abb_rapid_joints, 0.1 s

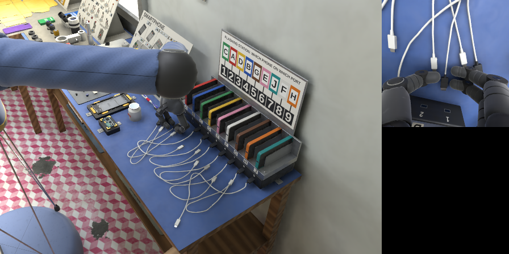R joints 90 43 -113 103 -65 -7 47, 729 -261 2, 3 1 -100, -20 98 1, 20, tips 0 -22 159, 15 20 160, -15 20 160. Torso joints 717. Base. Camera 107 -1206 1001, 45 60 -66, 81 -59 1
MoveAbsJ [89.6,42.9,-113.5,102.9,-65.4,-6.7,47.4], vmax, fine, tool0;
g_MoveTo 19.7;
Set_thumb [0.0,-21.9,158.6];
Set_index [15.2,20.3,159.9];
Set_middle [-15.2,20.3,160.0];
Set_torso [716.9];
Set_base [0.0,0.0,0.0];

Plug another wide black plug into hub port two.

MoveAbsJ [89.5,42.9,-113.5,102.9,-65.3,-6.8,47.4], vmax, fine, tool0;
g_MoveTo 14.1;
Set_thumb [0.0,-16.9,158.6];
Set_index [15.2,16.3,159.9];
Set_middle [-15.2,15.3,160.0];
